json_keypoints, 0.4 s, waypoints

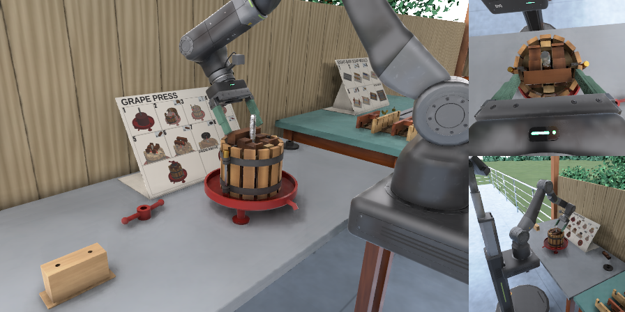R 492 112 215, -59 -1 -81, -1 100 0, 110. Base. Camera -105 741 440, 67 -67 -34, -70 -71 2
{"arm": {"points": [562.7, 112.9, 311.8, 493.0, 46.9, 214.8, 491.3, 176.9, 214.7]}, "base": [0.0, 0.0, 0.000]}

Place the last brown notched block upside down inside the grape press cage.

{"arm": {"points": [572.3, 65.4, 368.2, 518.3, 1.5, 260.4, 521.3, 131.4, 260.3]}, "base": [0.0, 0.1, 0.000]}
